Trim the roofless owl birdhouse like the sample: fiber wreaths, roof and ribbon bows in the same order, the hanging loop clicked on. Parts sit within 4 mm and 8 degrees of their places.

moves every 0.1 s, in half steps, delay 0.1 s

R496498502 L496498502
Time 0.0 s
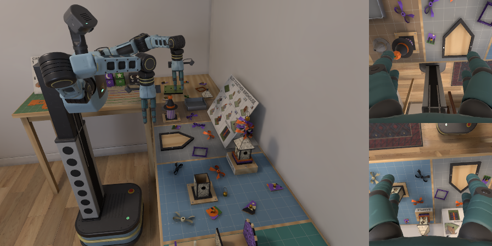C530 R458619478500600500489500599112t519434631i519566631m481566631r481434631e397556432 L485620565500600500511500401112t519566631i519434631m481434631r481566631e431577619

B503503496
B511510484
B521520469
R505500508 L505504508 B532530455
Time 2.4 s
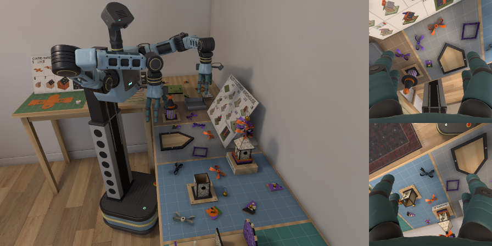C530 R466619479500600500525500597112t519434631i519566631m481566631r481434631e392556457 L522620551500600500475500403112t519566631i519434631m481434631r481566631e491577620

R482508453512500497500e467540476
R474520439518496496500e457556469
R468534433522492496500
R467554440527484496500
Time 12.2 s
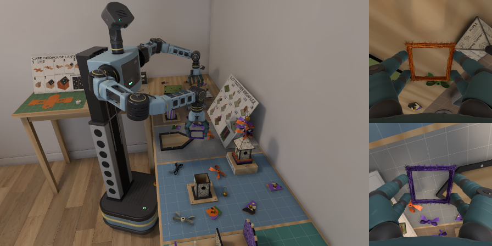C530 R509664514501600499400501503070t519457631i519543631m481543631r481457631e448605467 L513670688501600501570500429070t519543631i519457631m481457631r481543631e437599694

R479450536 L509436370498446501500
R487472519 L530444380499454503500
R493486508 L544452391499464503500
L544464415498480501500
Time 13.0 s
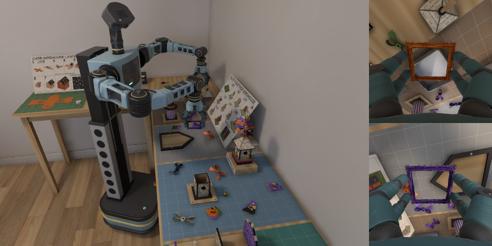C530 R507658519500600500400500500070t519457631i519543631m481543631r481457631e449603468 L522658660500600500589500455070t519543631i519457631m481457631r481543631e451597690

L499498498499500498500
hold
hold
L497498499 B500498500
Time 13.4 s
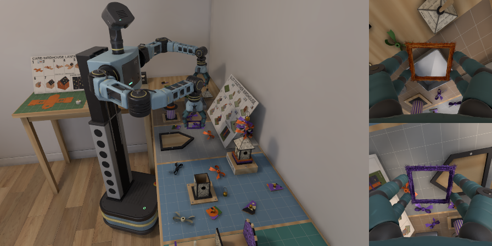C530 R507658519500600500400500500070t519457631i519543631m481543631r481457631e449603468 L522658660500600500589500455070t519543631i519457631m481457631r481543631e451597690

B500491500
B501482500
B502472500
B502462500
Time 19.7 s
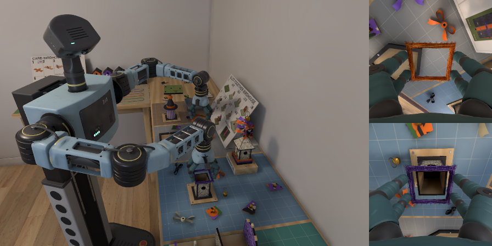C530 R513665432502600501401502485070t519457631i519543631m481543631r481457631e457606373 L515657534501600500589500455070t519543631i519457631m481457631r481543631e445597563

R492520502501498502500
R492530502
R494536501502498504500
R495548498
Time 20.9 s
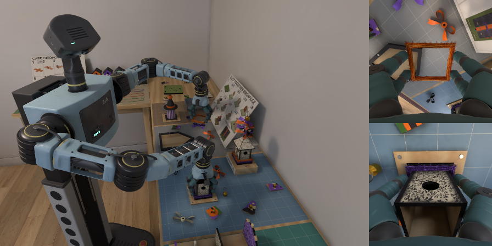C530 R513686433500600501401500484070t519457631i519543631m481543631r481457631e455616378 L515657534501600500589500455070t519543631i519457631m481457631r481543631e445597563

hold
Rt500507500i500490500m500491500r500509500
Rt500502500i500497500m500497500r500503500
Rt500499500i500501500m500501500r500499500
Rt500497500i500503500m500503500r500497500
Rt500495500i500505500m500505500r500495500
Rt500492500i500507500m500507500r500493500
Rt500494500i500505500m500505500
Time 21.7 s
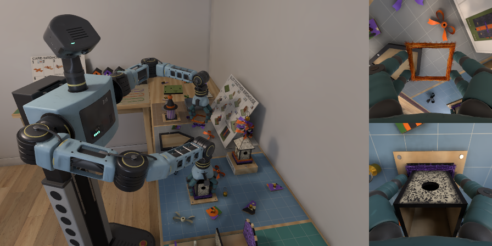C530 R513686433500600502401500484078t519453631i519548631m481547631r481453631e455616378 L515657534501600500589500455070t519543631i519457631m481457631r481543631e445597563

Rt500497500
Rr500499500
hold
L497500493
R496498497 L495500476
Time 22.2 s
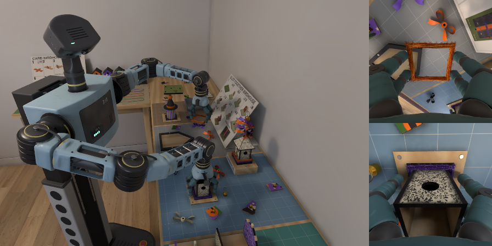C530 R513686433500600502401500484086t519449631i519551631m481551631r481449631e455616378 L515657534501600500589500455070t519543631i519457631m481457631r481543631e445597563

R496496497 L495498452
R496480495 L496498416500496500500
R494464496 L494498384500490500500
R494442496 L493500359500480500500
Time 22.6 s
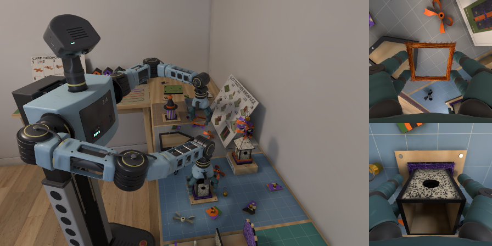C530 R513683433500600502401500484086t519449631i519551631m481551631r481449631e455614377 L515657522501600500590499457070t519543631i519457631m481457631r481543631e450596561

R496426495t500505500i500494500m500494500r500506500 L493504344498472501500
R493416490t500512500i500488500m500488500r500512500 L493506340498466501500
R491414480503502501500i500488500m500488500r500512500 L492508338498462501500
R477424442512518501500t500511500i500488500m500488500r500511500 L492510338498462501500
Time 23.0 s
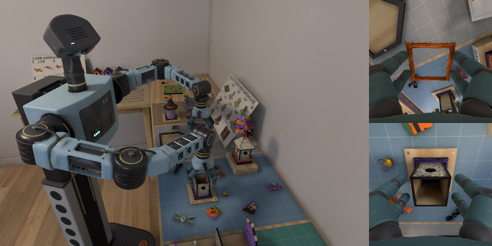C530 R512670432500600502401500484068t519458631i519542631m481542631r481458631e456608373 L514658496500600500597500474070t519543631i519457631m481457631r481543631e465596551

R464436404523534502500t500512500i500488500m500488500r500512500 L491510336498462501500
R451454368531550501500t500512500i500488500m500488500r500512500 L493512335498462501500
R446466353536558501500t500512500i500488500m500488500r500512500 L493514335497462499500
R447478355535558499500t500510500i500488500m500489500r500512500 L494518337497462499500
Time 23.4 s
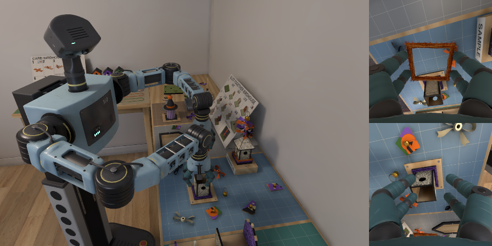C530 R506660414503599517400502508040t519472631i519529631m481529631r481471631e447608348 L513660469500600500600500496070t519543631i519457631m481457631r481543631e479597533

R451486368531552496500t500504499i500494499m500494499r500506499 L494520342497464499500e547494394
R460492397521536497500t500504500i500496500m500495500r500505500 L494524350497472499500e536494393
R470498423511520499500t500503499i500496499m500496499r500504499 L495522363497480499500
R481502456t500507499i500491498m500491498r500509498 L496520389
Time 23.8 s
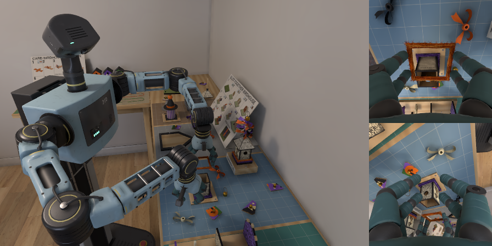C530 R499658395511595529405501532027t519479631i519522631m481521631r481479631e430609331 L512663443500600500599500514070t519543631i519457631m481457631r481543631e486597511

Rt500502499i500497499m500497499r500503499 L499516419
Rt500499501i500501501m500501501r500499501 L500510453499498498500
Rt500497501
Rm500503501r500497501
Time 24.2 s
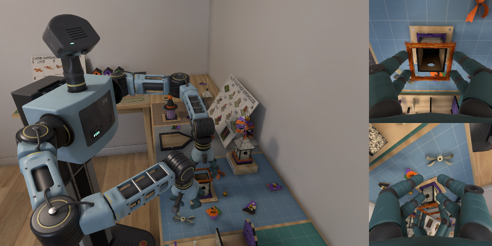C530 R499658393510595529406500533023t519480631i519519631m481519631r481481631e428609330 L512665432500600499599500516070t519543631i519457631m481457631r481543631e487598501

R496500497 L499502498
hold
hold
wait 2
L499504498
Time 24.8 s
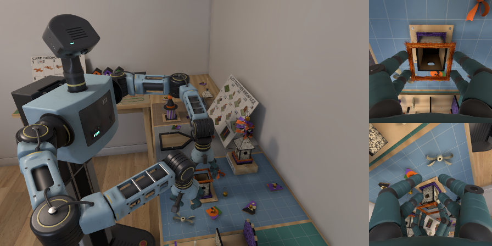C530 R499658393510595529406500533024t519479631i519520631m481521631r481479631e428609330 L512665432500600499599500516070t519543631i519457631m481457631r481543631e487598501

hold
hold
L499502498
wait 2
L499512498
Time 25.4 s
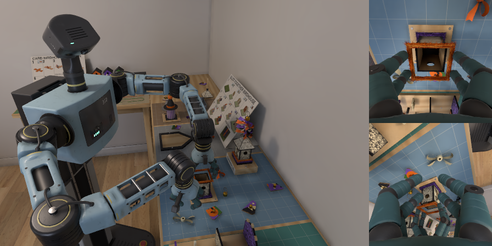C530 R499658393510595529406500533024t519479631i519520631m481521631r481479631e428609330 L512665433500600499599500516070t519543631i519457631m481457631r481543631e487598501

L501526497498500501500
L501542497498502501500
L499554498
L499570498
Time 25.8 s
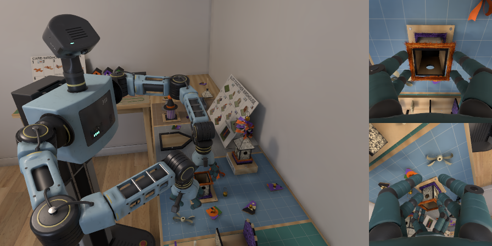C530 R499658393510595529406500533024t519479631i519520631m481521631r481479631e428609330 L513671433499600498599501515070t519543631i519457631m481457631r481543631e487601500

L499580498
L498574496
L496558497
L496534497
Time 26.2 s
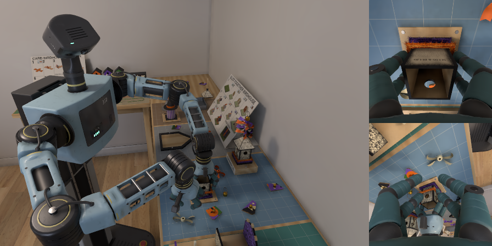C530 R499658393510595529406500533024t519479631i519520631m481521631r481479631e428609330 L513683432499600499599501515070t519543631i519457631m481457631r481543631e486607499

hold
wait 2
Lt500493501i500510500m500510500r500490500
L499500498t500498500i500503500m500503500r500497500
Lt500501500i500499500m500499500r500501500
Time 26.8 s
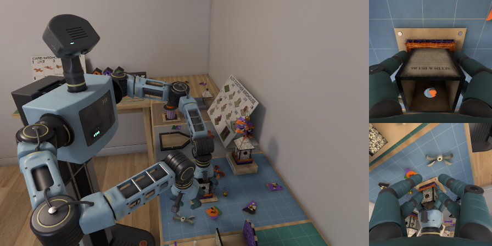C530 R499658393510595529406500533024t519479631i519520631m481521631r481479631e428609330 L513685432500600498599501515071t519543631i519457631m481457631r481543631e486608498

Lt500503500i500497500m500497500r500503500
Lt500505500i500495500m500495500r500505500
Lt500507500i500493500m500493500r500507500
Lt500505500i500495500m500495500r500505500
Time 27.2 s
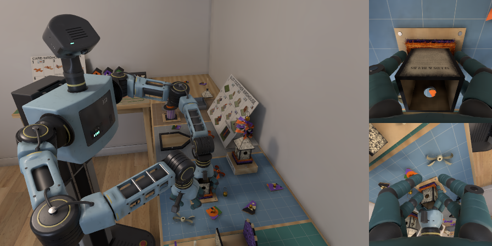C530 R499658393510595529406500533024t519479631i519520631m481521631r481479631e428609330 L513685432500600498599501515079t519547631i519453631m481453631r481547631e486608498

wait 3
L497500499
hold
L499496498
L499480498
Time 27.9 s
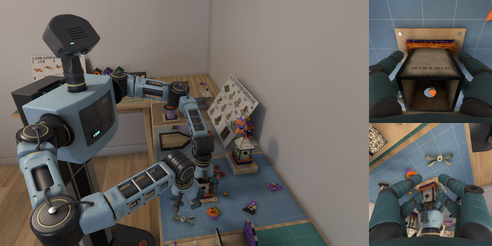C530 R499658393510595529406500533024t519479631i519520631m481521631r481479631e428609330 L513685433500600498599501515086t519551631i519449631m481449631r481551631e486608499

L498460496
L498438496
L497422499t500495500i500505500m500505500r500495500
L501414515498500501500t500488500i500511500m500511500r500489500
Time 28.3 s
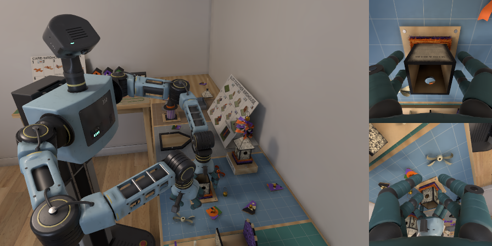C530 R499658393510595529406500533024t519479631i519520631m481521631r481479631e428609330 L513676433500600498599500515084t519550631i519450631m481450631r481550631e487604500

L505412538496496500500i500511500r500489500
L514422577488486499500t500489500i500511500m500511500r500489500
L522436616480474496500t500488500i500511500m500511500r500489500
L525454643470462492500t500488500i500511500m500511500r500489500
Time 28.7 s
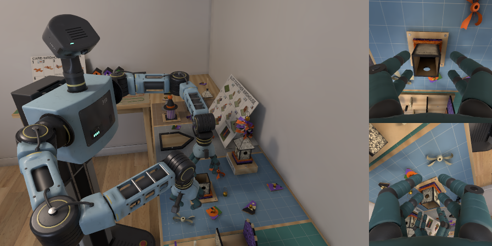C530 R499658393510595529406500533024t519479631i519520631m481521631r481479631e428609330 L515662443501600492598501522056t519535631i519463631m481463632r481537631e486598515

L527468655465456488500t500488500i500512500m500512500r500488500e412496698
L525480661462450485500t500495500i500511500m500511500r500489500e386502689
L524486659463450482500t500495500i500506500m500506500r500494500
L524494659464450479500t500497499i500503499m500504499r500497499
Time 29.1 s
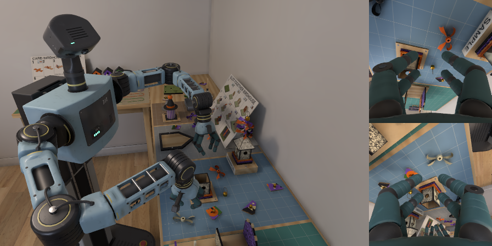C530 R499657393510595529406500533024t519479631i519520631m481521631r481479631e428609330 L521657470515595472588500548034t519525631i519475632m481475632r481525632e470597545

L525500656467450478500t500493499i500508498m500508498r500492498
L525504652475458479500t500499500i500501500m500501500r500498500
L522506640481466483500
L517508611490480489500
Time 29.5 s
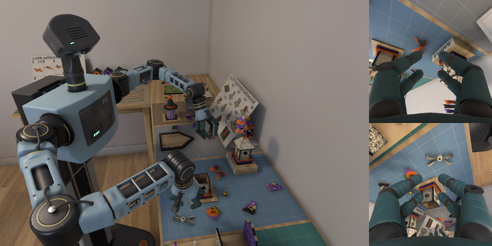C530 R499657393510595529406500533024t519479631i519520631m481521631r481479631e428609330 L526657496534586462573501568028t519522631i519478631m481478631r481522631e448598562

L513508580i500499500m500499500
L507506543499496498500t500501500r500501500
hold
hold
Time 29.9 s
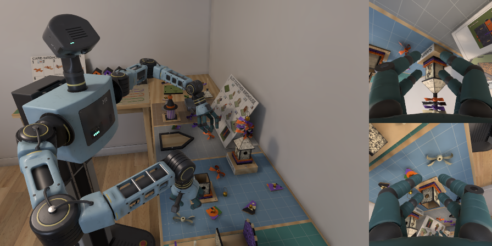C530 R499658393510595529406500533024t519479631i519520631m481521631r481479631e428609330 L528658507538584462570500572030t519523631i519477631m481477631r481523631e442598564

L496500497
hold
hold
B498503500
B492511500
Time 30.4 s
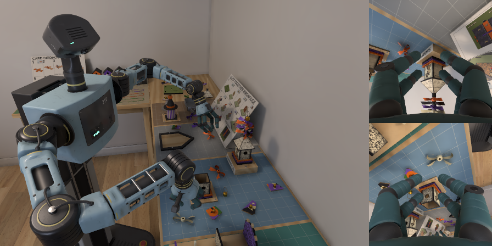C530 R499658393510595529406500533024t519479631i519520631m481521631r481479631e428609330 L528658507538584462570500572030t519523631i519477631m481477631r481523631e441598565

B484523500
B475534500
B469542500
B465548499
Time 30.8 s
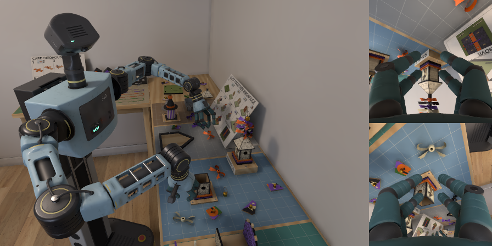C530 R493658408510595529406500533024t519479631i519520631m481521631r481479631e422609345 L522658522538584462570500572030t519523631i519477631m481477631r481523631e435598580

B464550499
B465548499
B469542500
B474535500
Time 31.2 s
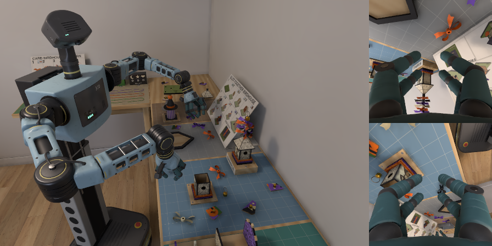C530 R481656431511595529406501533024t519479631i519520631m481521631r481479631e414609369 L510656545539584462570500571030t519523631i519477631m481477631r481523631e428598602

B482526500
B491514500
R498502492502500499500 B497507500
B497511500
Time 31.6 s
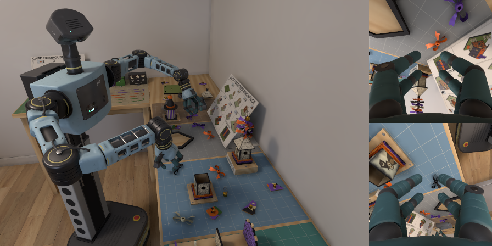C530 R480658439511595529406500533024t519479631i519520631m481521631r481479631e411609378 L509658553538584462570500571030t519523631i519477631m481477631r481523631e425598611

B495524500
B492537500
L502508514 B491547500
B489553500
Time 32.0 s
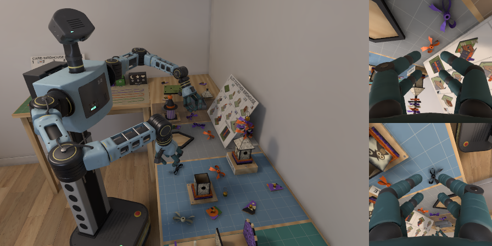C530 R481658452511595530406500533024t519479631i519520631m481521631r481479631e413609392 L510658566538585463570500572030t519523631i519477631m481477631r481523631e424598625

B488556500
B488556500
B489552501
B490545501
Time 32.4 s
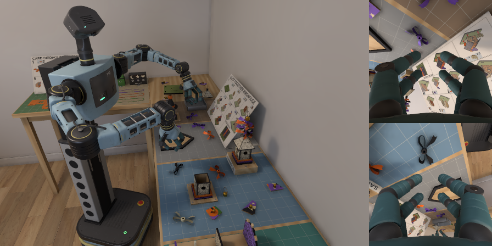C530 R481658478511595529406501533024t519479631i519520631m481521631r481479631e414609416 L511658592538584462570501572030t519523631i519477631m481477631r481523631e424598649

B492535500
B495524500
B498511500
hold
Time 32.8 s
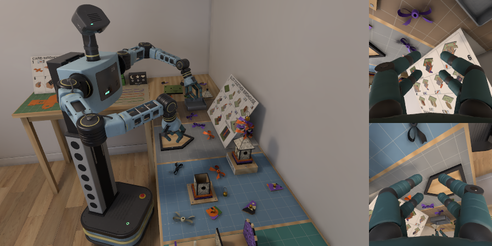C530 R482658489511595529406500533024t519479631i519520631m481521631r481479631e414609427 L511658603538584462570501572030t519523631i519477631m481477631r481523631e425598660

R497500495
hold
hold
hold
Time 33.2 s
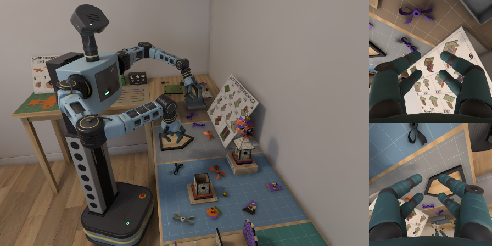C530 R482658488511595530406500533024t519479631i519520631m481521631r481479631e414609427 L511658602538585462570500572030t519523631i519477631m481477631r481523631e425598660

hold
hold
hold
hold
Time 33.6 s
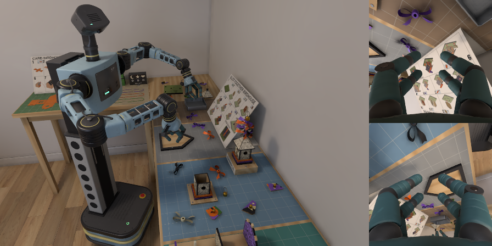C530 R482658488511595530406500533024t519479631i519520631m481521631r481479631e414609427 L511658602538584462570501572030t519523631i519477631m481477631r481523631e425598660

hold
hold
L500498520
L504500540500496500500
L508502578500484500500
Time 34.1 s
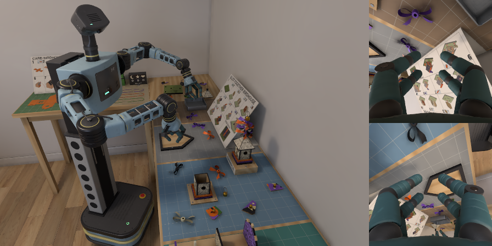C530 R482658488511595530406500533024t519479631i519520631m481521631r481479631e414609427 L512658604538584462570500572030t519523631i519477631m481477631r481523631e424598661

L512504605500470500500
L516508632500450500500
L517512644502436499500
L519518653502426499500
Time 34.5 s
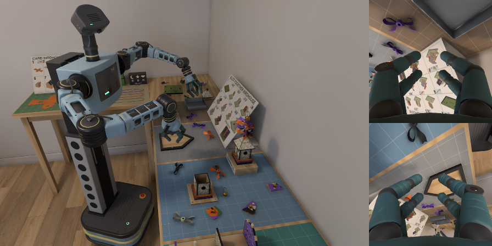C530 R482658488511595530406500533024t519479631i519520631m481521631r481479631e414609427 L514659622544584470555501584030t519523631i519477631m481477631r481523631e418597662

L520520654502422499500
L520526654502420499500
L519528653502422499500
L517532643503434501500
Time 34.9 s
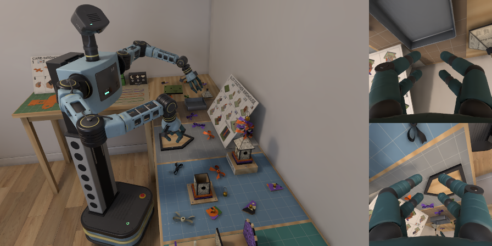C530 R482658488511595530406500533024t519479631i519520631m481521631r481479631e414609427 L518663649553585493513501599030t519523631i519477631m481477631r481523631e416596663

L514532628502448499500
L510528601502468499500
L506522574
L504510542502494499500
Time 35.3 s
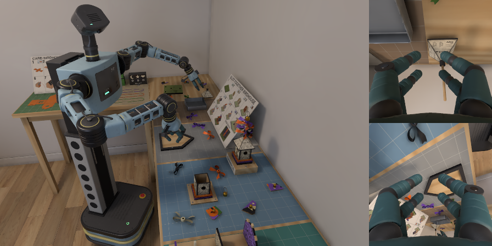C530 R482658488511595530406500533024t519479631i519520631m481521631r481479631e414609427 L521669670553585508485501599030t519523631i519477631m481477631r481523631e420597662

hold
L499498503
L497498499
hold
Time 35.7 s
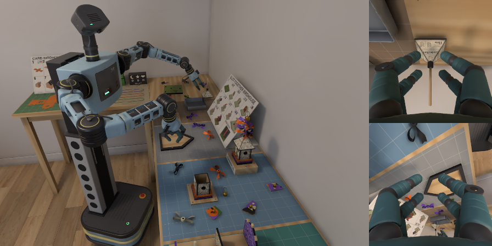C530 R482658488511595530406500533024t519479631i519520631m481521631r481479631e414609427 L522670674553585509483500599030t519523631i519477631m481477631r481523631e420598662

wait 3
L496496497
hold
hold
L497496499
hold
hold
L509500500500498500500t500497499i500504499m500504499r500496499
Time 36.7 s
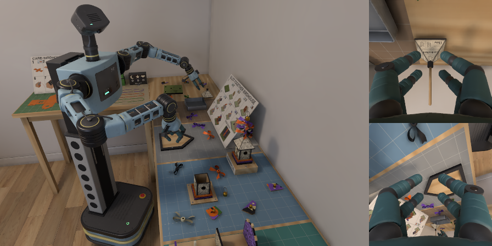C530 R482658488511595530406500533024t519479631i519520631m481521631r481479631e414609427 L521670674553585509483500599030t519523631i519477631m481477631r481523631e420597662

L525506501t500494499i500509498m500509498r500491498
L547510506t500498499i500503499m500503499r500497499
L563514508500498500500t500496499i500506498m500506498r500493498
L569512510t500502501i500497501m500497501r500503501
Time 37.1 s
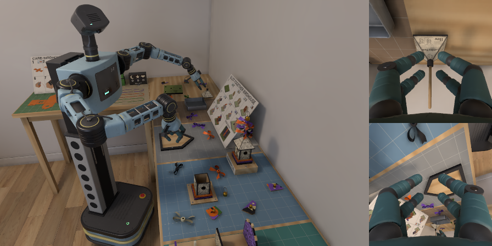C530 R482658488511595530406500533024t519479631i519520631m481521631r481479631e414609427 L528671675552585509482500598020t519519630i519483630m481483630r481517630e427600659

L562510510e578518463
L546506509t500502501
L531502505502498499500t500496500i500503501m500503501r500497501
L516500501t500495500
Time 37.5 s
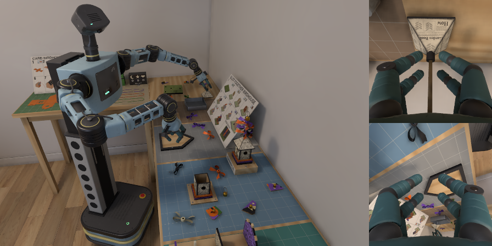C530 R482658488511595530406500533024t519479631i519520631m481521631r481479631e414608427 L538673677552585509482501598023t519520631i519481631m481481631r481519631e438602654

L507500501t500495500i500504500m500505500r500495500
Lt500495500i500505500m500505500r500495500
Lt500495500i500505500m500505500r500495500
Lt500497500i500505500m500505500r500495500
